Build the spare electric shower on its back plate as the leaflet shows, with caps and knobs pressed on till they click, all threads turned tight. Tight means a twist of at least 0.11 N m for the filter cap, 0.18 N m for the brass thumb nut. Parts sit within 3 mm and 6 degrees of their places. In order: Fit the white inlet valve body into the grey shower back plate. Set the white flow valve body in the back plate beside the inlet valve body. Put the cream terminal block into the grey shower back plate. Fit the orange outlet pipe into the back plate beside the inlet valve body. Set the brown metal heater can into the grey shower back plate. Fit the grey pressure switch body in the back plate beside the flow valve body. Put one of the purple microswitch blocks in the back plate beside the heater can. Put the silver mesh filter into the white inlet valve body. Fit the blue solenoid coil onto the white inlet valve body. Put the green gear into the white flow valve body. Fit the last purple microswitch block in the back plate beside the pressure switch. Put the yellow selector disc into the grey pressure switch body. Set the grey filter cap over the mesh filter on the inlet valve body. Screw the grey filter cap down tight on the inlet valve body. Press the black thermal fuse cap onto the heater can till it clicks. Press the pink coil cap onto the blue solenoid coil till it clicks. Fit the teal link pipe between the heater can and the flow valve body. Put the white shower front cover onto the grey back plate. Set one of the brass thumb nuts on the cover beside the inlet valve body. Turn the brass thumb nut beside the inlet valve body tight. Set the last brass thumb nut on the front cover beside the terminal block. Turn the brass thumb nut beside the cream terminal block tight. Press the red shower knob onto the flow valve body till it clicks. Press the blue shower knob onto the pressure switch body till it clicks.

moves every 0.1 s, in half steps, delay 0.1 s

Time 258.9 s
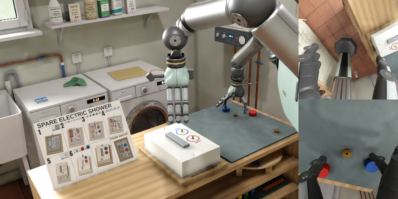C523 R608715704497600502414496551096t500440645i523601630m500555647r477602629e625594640 L515618506500600500504500600126t500576645i523426647m500426647r477426647e554530440

Rt500507500m500488500
Rt500508499m500488500
Rt500509499m500489500
Rt500509500m500488500
Rt500509500m500488500
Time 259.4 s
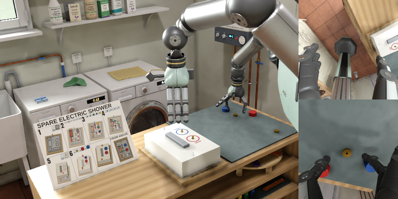C523 R608715704497600502414496551070t500449645i523601630m500538647r477602629e625594640 L515618507500600500504500600126t500576645i523426647m500426647r477426647e554530440

Rt500509500m500495500
Rt500509500m500495500
Rt500510500
Rt500511500
Rt500508500
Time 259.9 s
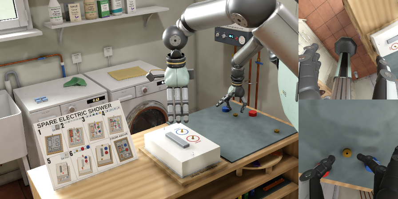C523 R608715704497600502414496551048t500461645i523601630m500527647r477602629e625594640 L515618506500600500504500600126t500576645i523426647m500426647r477426647e554530440

Rt500511498i500499500m500482495r500498502
Rt500501500i500501499m500499500r500500501
Rt500503500i500502498m500502500
hold
Rt500502500m500505501
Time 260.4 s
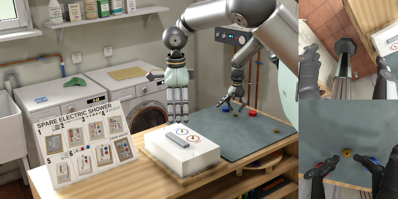C523 R608715704497600502414496551033t500470645i523599632m500521646r477602629e625594640 L515618507500600500504500600126t500576645i523426647m500426647r477426647e554530440

Ri500504496
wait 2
Ri500503498
hold
R506496498i500503497
Ri500501499
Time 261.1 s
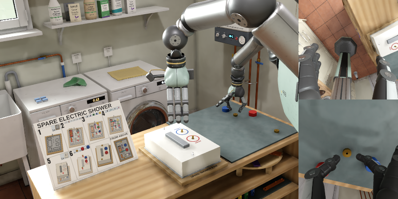C523 R608715704497600502414496551036t500472645i523601630m500526647r477602629e625594640 L515618507500600500504500600126t500576645i523426647m500426647r477426647e554530440

hold
hold
R503498497500486500500
R503498497500470500500
R502498499501464502500
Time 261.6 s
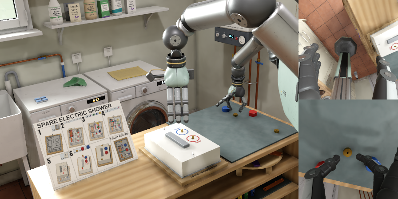C523 R608714704497600502413496550036t500472645i523602629m500526647r477602629e625594640 L515618507500600500504500600126t500576645i523426647m500426647r477426647e554530440

R502498499501464502500
R506498498500464500500
R504498499498464501500
R502498499498464501500
R502502499500468500500
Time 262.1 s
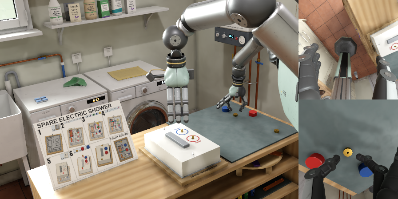C523 R609715704495600500401495515036t500472645i523602629m500526647r477602629e625595640 L515618506500600500504500600126t500576645i523426647m500426647r477426647e554530440

R503518497500480500500
R502534495
R501534497
R501522497t500501500m500498500
R501508497t500505500m500494500
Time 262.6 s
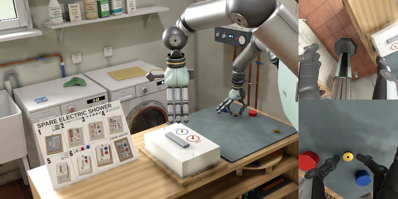C523 R609720704495600498400495500036t500472645i523602629m500526647r477602629e622601640 L515618506500600500504500600126t500576645i523426647m500426647r477426647e554530440

R501500497t500508500m500491500
Rt500511500m500495500
Rt500505500m500494500
Rt500505500m500496500
Rt500503499i500499501m500492497r500499501
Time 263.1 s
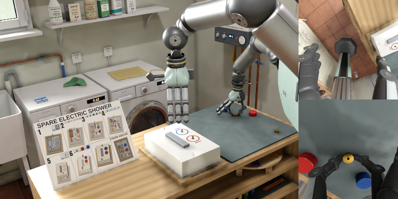C523 R609722704496600499400496500022t500480645i523602629m500519647r477602629e621602640 L515618506500600500504500600126t500576645i523426647m500426647r477426647e554530440

Rt500508497i500495504m500485494r500496504
R501494497t500512495i500494505m500480491r500494505
R500476494501498502500i500494505r500493506
R497454486503494501500t500513495i500494505m500481492r500492506
R482442458502480499500i500494505r500494504
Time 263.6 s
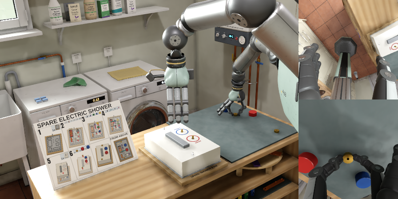C523 R609721704495600499400495499019t500480645i523597634m500517646r477596635e622600640 L515618507500600500504500600126t500576645i523426647m500426647r477426647e554530440

R465444428499464498500i500493505
R453454407499454498500i500494504r500496503
R445466397501450497500r500495503
R441474392502446499500i500496502e523468494
R438476391500444500500i500496502r500499501e515476494
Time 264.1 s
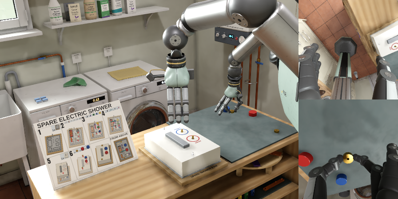C523 R600709688496600499404496471018t500481645i523589640m500517646r477589640e631581639 L515618506500600500504500600126t500576645i523426647m500426647r477426647e554530440

R441478392499446498500i500496502r500498501e505482496
R443478391499446498500i500495502
R440476390500444500500i500495502r500499500
R440478390499446498500i500495502r500499500
R440478390497446499500i500496502r500498501
